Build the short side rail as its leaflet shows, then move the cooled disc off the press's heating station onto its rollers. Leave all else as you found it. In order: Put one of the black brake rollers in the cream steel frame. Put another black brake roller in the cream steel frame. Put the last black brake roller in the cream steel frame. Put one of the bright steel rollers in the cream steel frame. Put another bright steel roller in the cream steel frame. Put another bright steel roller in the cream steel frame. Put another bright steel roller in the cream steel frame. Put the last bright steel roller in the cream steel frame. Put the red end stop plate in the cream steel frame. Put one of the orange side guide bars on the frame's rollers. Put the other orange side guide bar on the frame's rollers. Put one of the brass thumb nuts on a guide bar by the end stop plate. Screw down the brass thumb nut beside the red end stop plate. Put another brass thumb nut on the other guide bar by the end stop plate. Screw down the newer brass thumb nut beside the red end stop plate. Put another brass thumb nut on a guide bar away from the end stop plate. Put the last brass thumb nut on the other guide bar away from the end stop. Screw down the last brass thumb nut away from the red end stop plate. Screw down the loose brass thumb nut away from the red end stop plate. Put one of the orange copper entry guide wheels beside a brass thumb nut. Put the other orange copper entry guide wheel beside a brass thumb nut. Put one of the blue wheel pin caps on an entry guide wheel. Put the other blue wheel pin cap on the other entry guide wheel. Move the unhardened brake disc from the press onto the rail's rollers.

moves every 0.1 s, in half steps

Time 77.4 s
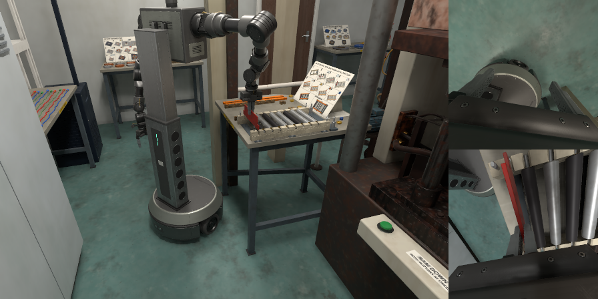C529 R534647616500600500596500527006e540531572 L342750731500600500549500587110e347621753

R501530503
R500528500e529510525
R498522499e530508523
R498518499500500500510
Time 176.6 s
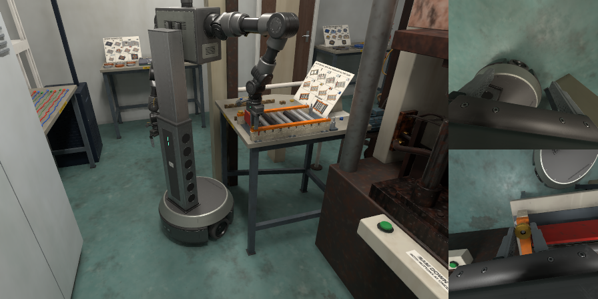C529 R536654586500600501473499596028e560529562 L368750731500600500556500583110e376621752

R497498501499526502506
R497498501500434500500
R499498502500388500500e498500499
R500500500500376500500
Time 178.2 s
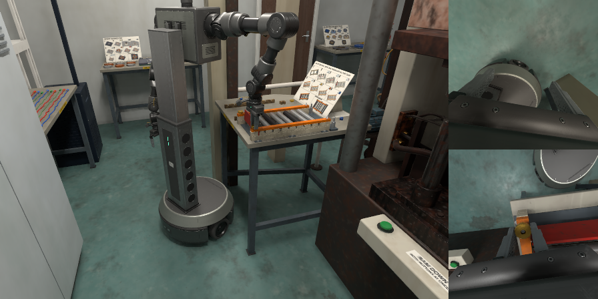C529 R537654586500600500473500596029e560529562 L368750731500600500556500583110e376621751

R497500501500526500506
R497500501500434500500
R499500502500386500500
R502500501500376500500
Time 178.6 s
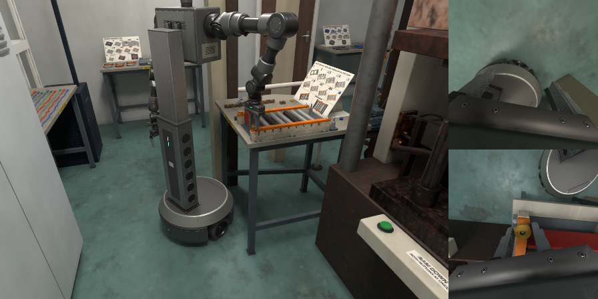C529 R536654586500600500435500576035e560529562 L368750731500600500556500583110e376621751

R500500500500376500500
R500500500500376500500
R500500500500376500500e496498495
R500498500500394500488
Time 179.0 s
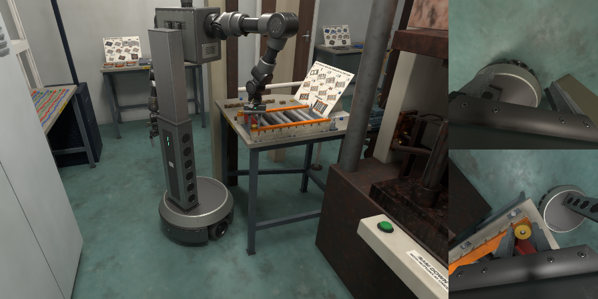C529 R536654586500600500400500498035e560529562 L368750731500600500556500583110e376621751

R500498500500474500500
R498500499500564500500
R500500500500612500500
R500500500500624500500
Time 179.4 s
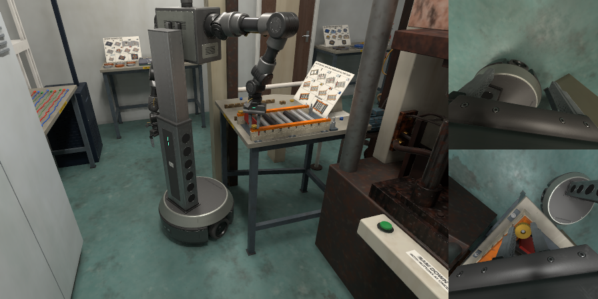C529 R536653586500600500408500540029e560528562 L368750731500600500556500583110e376621752

R500500500500624500500
R497500501500626500500
R497500501500624500490e497504498
R497500501499616502500
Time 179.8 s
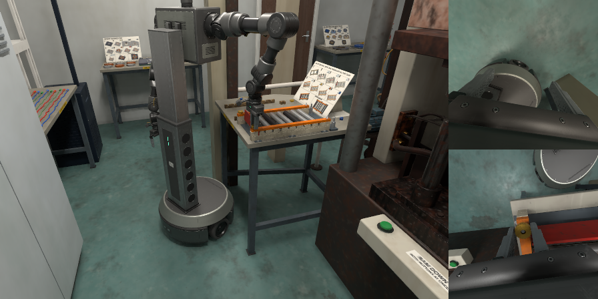C529 R537654586500600500473500596029e560529562 L368750731500600500556500583110e376621752

R497500501499576502500
R497500501500530500500
hold
hold
hold
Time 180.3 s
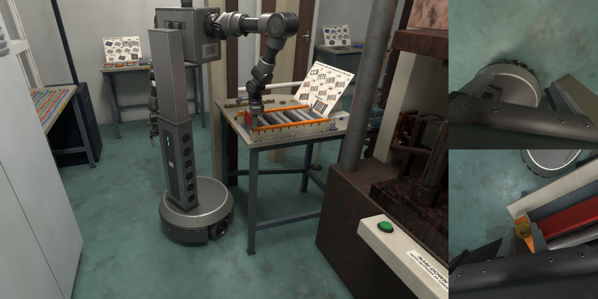C529 R537654586500600500496500600029e560528562 L368750731500600500556500583110e376621752

hold
R497500501500450500510
R497500501500400500506
R497500501500376500500
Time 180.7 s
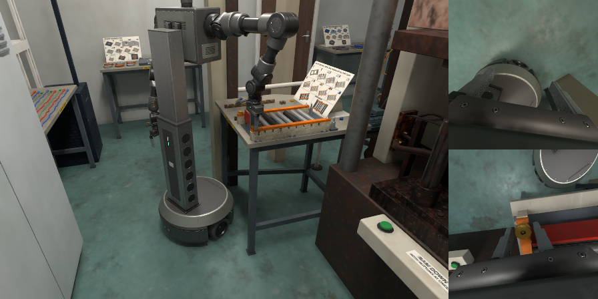C529 R536654586500600500454500589038e560529562 L368750731500600500556500583110e376621752

R500500500500374500500
R502500501500374500500e495502497
R500500500500376500500
R500500500500376500500
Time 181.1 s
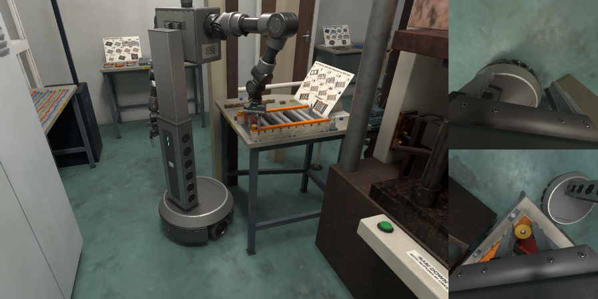C529 R536654586500600500402500519035e560529562 L368750731500600500556500583110e376621752

R498500499500392500488
R500500500500476500500
R499500502500564500500
R499500502500612500500
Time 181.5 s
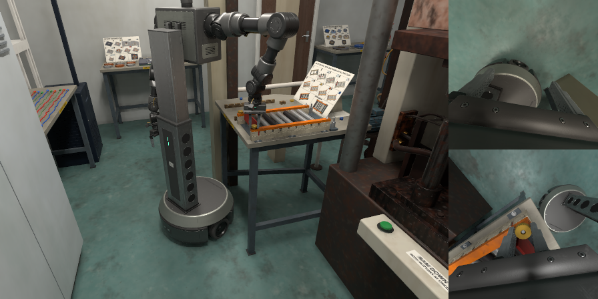C529 R536654586500600500402500519029e560529562 L368750731500600500556500583110e376621752

R499500502500624500500
R499500502500624500490e496500495
R499500502500626500500
R499500502500624500500
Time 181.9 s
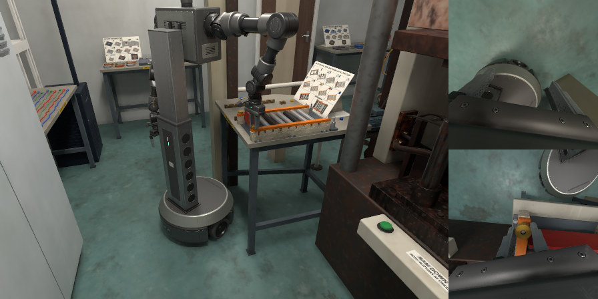C529 R536654586500600500453500588029e560529562 L368750731500600500556500583110e376621752

R499500502500608500510
R499500502500526500506
R499498502500434500500
R499498502500386500500
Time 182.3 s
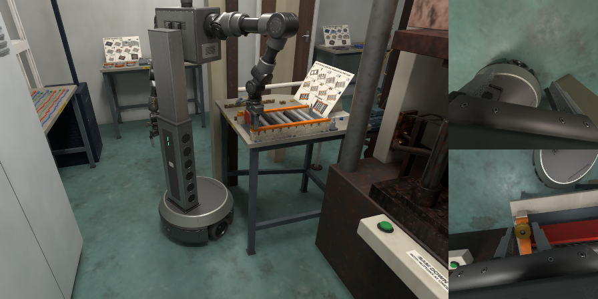C529 R536653586500600500453500589035e560529562 L368750731500600500556500583110e376621752

R500500500500376500500
R500500500500374500500e497502498
R501500498500376500500
R500500500500374500500
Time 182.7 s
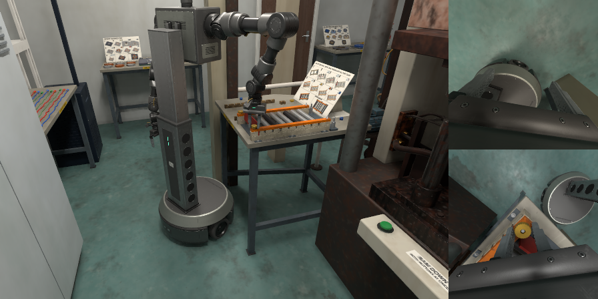C529 R536654586500600500402500519035e560529562 L368750731500600500556500583110e376621752

R498500499500392500488
R500500500500476500500
R500500500500566500500
R500500500500612500500
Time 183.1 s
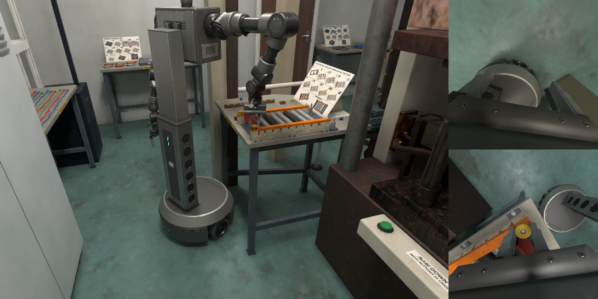C529 R536654586500600500402500519029e560529562 L368750731500600500556500583110e376621752

R498500499500624500500e496498495
R498500499500624500500
R498500499499624502492
R497500501499622502500
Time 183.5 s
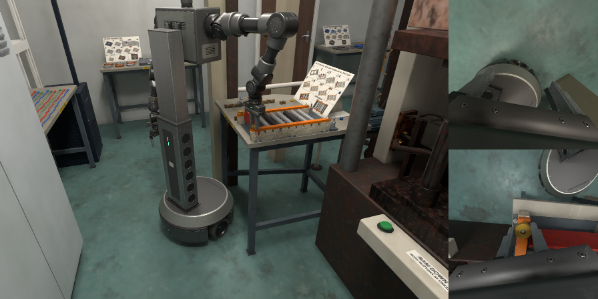C529 R537654586500600500453500588029e560529562 L368750731500600500556500583110e376621752

R497500501500606500510
R497500501500526500506
R497500501500436500500
R500498500500386500500e497500498
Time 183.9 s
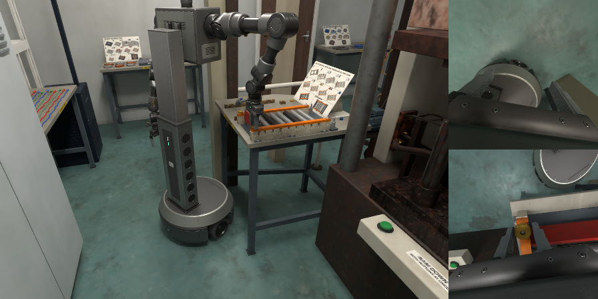C529 R536654586500600500453500588035e560529562 L368750731500600500556500583110e376621752

R500500500500376500500
R502500501500376500500
R500500500500376500500
R500500500500374500500
